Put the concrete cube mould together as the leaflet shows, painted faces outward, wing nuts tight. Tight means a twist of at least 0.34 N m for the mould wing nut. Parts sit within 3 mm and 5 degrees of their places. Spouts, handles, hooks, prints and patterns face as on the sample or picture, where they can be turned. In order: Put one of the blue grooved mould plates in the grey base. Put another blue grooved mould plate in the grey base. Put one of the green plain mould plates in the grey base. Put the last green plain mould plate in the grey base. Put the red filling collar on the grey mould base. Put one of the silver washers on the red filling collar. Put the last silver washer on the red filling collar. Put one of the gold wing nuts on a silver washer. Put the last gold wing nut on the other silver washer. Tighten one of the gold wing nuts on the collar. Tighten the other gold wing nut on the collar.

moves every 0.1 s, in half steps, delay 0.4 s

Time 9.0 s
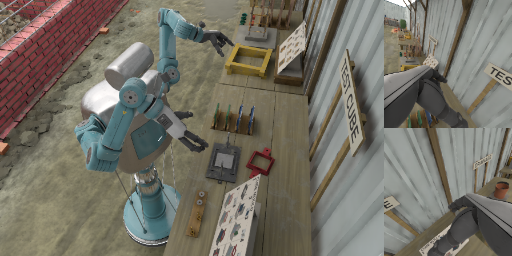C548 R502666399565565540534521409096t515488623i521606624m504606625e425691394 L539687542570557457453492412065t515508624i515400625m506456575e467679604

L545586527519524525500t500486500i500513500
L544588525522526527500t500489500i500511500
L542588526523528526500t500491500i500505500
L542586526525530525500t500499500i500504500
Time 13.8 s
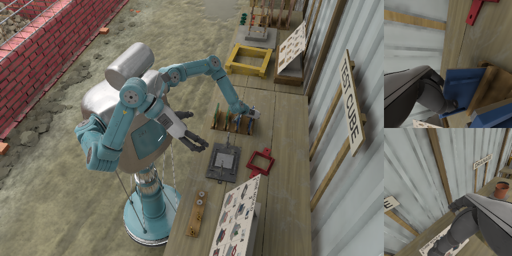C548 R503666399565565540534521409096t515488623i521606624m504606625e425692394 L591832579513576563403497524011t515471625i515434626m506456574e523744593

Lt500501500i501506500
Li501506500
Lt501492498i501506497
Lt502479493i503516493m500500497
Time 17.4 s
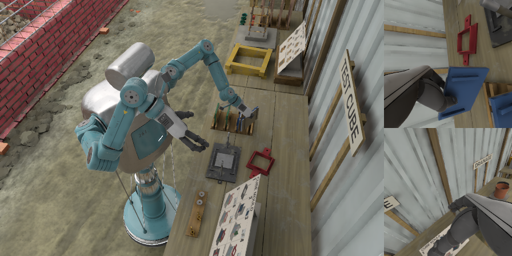C548 R503666400565565540534521409096t515488623i521606624m504606625e425692394 L583813560551576539443497582000t517465624i517445625m506456563e513727605

L477494463498558501500
L477496463498558501500
L477496463498560501500
L479496463498560501500
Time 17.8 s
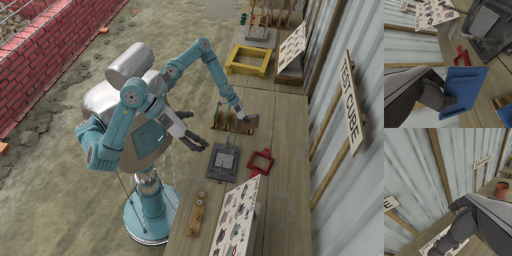C548 R503666400565565540534521409096t515488623i521606624m504606625e425692394 L578812550563577513484497599000t517465624i517445625m506456563e509725608

L481496462500560500500t501471487i506529484m500499499
L480496460500560500500
L480496460498560501500
L482498460498560501500
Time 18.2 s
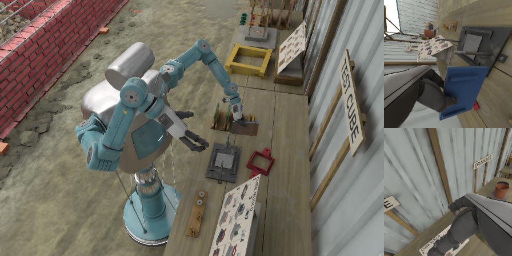C548 R503666400565565540534521409096t515488623i521606624m504606625e425692394 L573812541562577484527498596000t517465624i517445625m506456563e508729608

L482498460500560500500
L482498458501558502500
L481500456501558502500
L480500454500560500500
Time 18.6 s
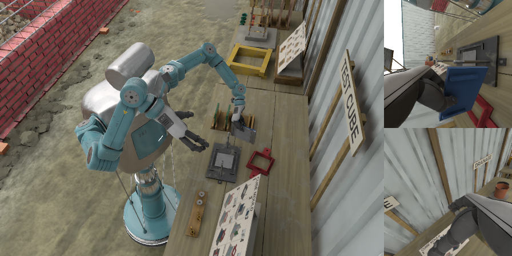C548 R503666399565565540534521409096t515488623i521606624m504606625e425692394 L569812532549576458566499575001t517465624i516445625m506455563e516730602

L480504452500560500500
L480506448501558502500t500471487
L480510446501554502500
L480514448500550500500
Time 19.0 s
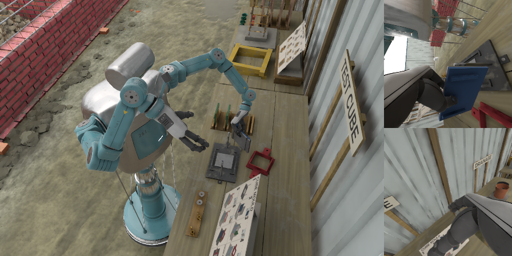C548 R503666399565565540534521409096t515488623i521606624m504606625e425692394 L565814522526577441592499540001t517465624i516445625m506455563e528731590

L483520457500542500500
L487524468500532500500
L492524484502522499500
L498520494502512499500
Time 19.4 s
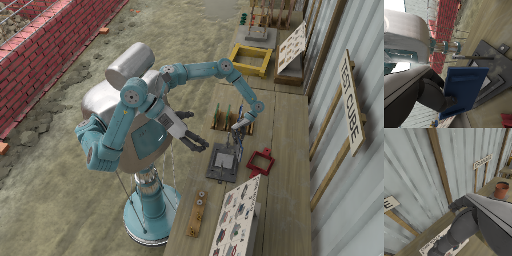C548 R503666399565565540534521409096t515488623i521606624m504606625e425692394 L560816510499577436600500499001t516465624i516445625m506455563e538735572

L500516500499504498500
L499514503
L501506502
L501498502500500500500
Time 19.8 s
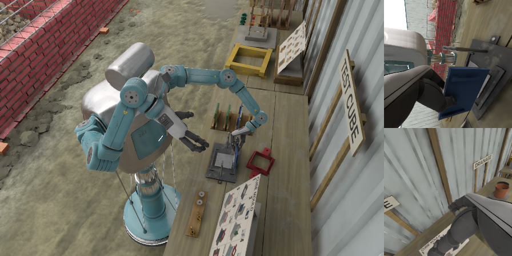C548 R503666399565565540534521409096t515488623i521606624m504606625e425692394 L557822504485577438597501477001t516465624i516445625m506455563e541740557

L500494500
hold
hold
L497500499504504499500
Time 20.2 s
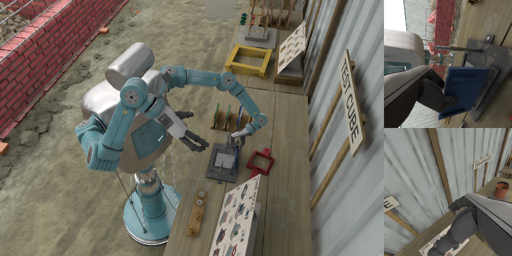C548 R503666399565565540534521409096t515488623i521606624m504606625e425692394 L557826504485577438597500476001t516465624i516445625m506455563e541743554

L496504495507508496500
L497506492509510495500
L497504492507508496500
hold
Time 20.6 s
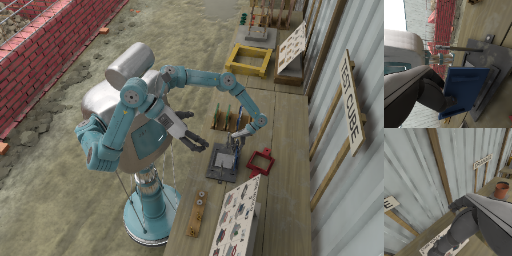C548 R503666399565565540534521409096t515488623i521606624m504606625e425692394 L557826504485577438597500476000t516465624i516445625m506455563e541744554

L498496501502502499500
hold
L501494502
Lt500471487
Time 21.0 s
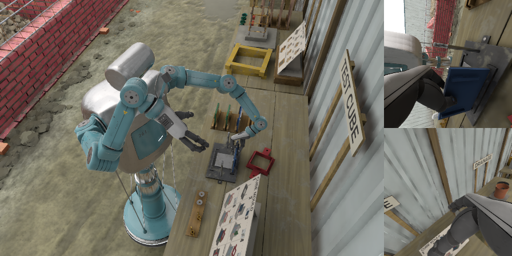C548 R503666399565565540534521409096t515488623i521606624m504606625e425692394 L556828503483580443595499470001t516465624i516445625m506455563e541744550

hold
L500496500
L500500500499500498500
L500502500
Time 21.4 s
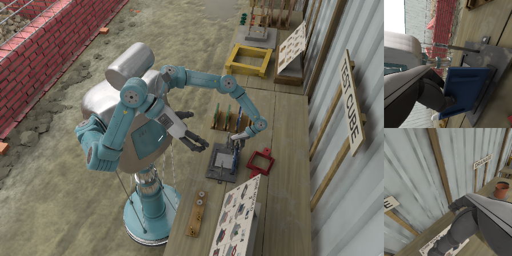C548 R503666399565565540534521409096t515488623i521606624m504606625e425692394 L556828503483581444595499470000t516465624i516445625m506455563e541744550

L499504503
L501504502
L501506502500498500500
L501506502
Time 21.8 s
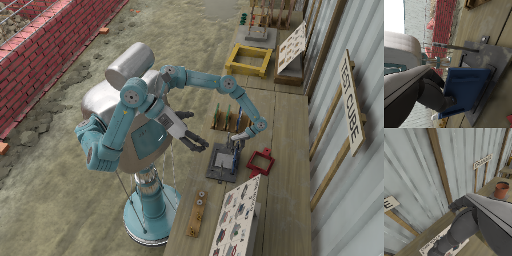C548 R503666399565565540534521409096t515488623i521606624m504606625e425692394 L556829503483581443595498469000t516465624i516445625m506455563e541744549

hold
hold
hold
L500498500
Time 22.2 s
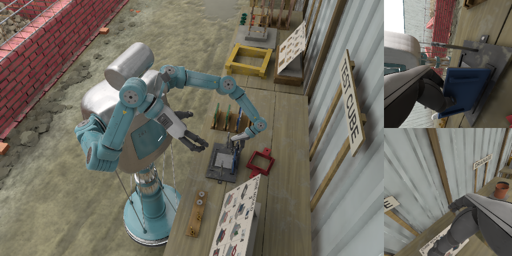C548 R502666399565565540534521409096t515488623i521606624m504606625e425692394 L556830503483580443595498470000t514465624i516445625m506455563e541745549

L500492500
L500486500
L500480500
hold
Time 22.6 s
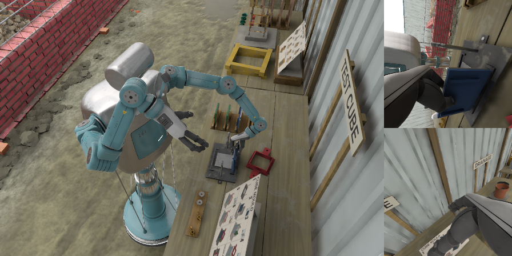C548 R502666399565565540534521409096t515488623i521606624m504606625e425692394 L556830503484580443596498470000t514465624i516445625m506455563e541745549

hold
hold
hold
L499494503503496503500
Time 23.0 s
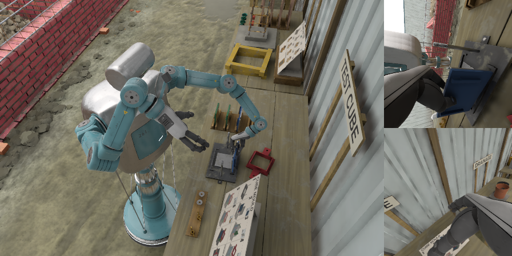C548 R503666399565565540534521409096t515488623i521606624m504606625e425692394 L556828503484581443595498470000t514465624i516445625m506455563e541744550

L499494503506492504500
L499496503506490506500
L500496500504492507500
L500496500503494503500
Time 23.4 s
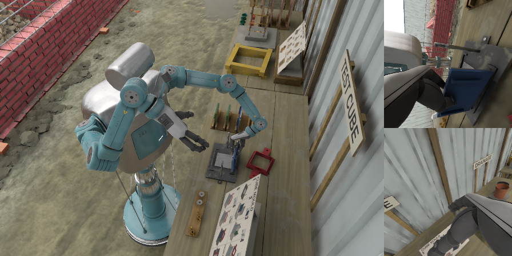C548 R503666399565565540534521409096t515488623i521606624m504606625e425692394 L556828503484581443596499471000t514465624i516445625m506455563e541744551

hold
hold
L501498502498500501500
L501502502496500501500
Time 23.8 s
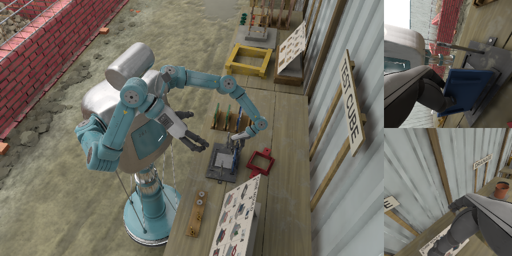C548 R503666399565565540534521409096t515488623i521606624m504606625e425692394 L556828503483582445597504477000t514465624i516445625m506455563e541745550

L500506500
L500504500
L500502500
L501504502
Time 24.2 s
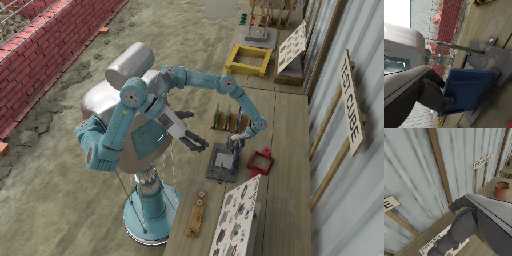C548 R503666399565565540534521409096t515488623i521606624m504606625e425692394 L556829503483582445597505478000t514465624i516445625m506455563e541745550

hold
hold
hold
Lt503471487i506529484
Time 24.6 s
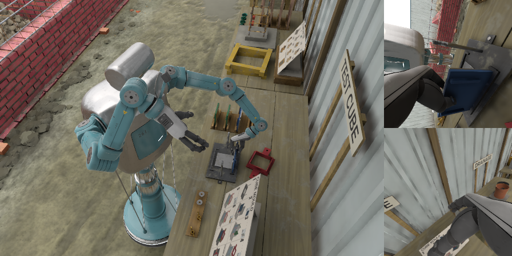C548 R503666399565565540534521409096t515488623i521606624m504606625e425692394 L556831503483581444597505477000t514465624i516445625m506455563e540747548

hold
L500500500t501485495i503516494
Lt499500500i499500500
Lt500501500i500499500
Lt500502500i500499500
Li500499499
Lt500502499i500498499
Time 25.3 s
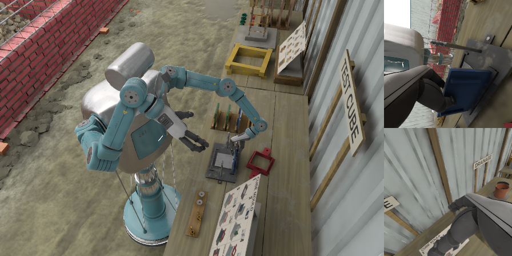C548 R503666399565565540534521409096t515488623i521606624m504606625e425692394 L556831503483581444597505478001t514465624i517444626m506455563e540748548

Lt500507500i499490499m500501504
Li499489499
Lt501504500i499493500m500501508
Lt501501501m500500505
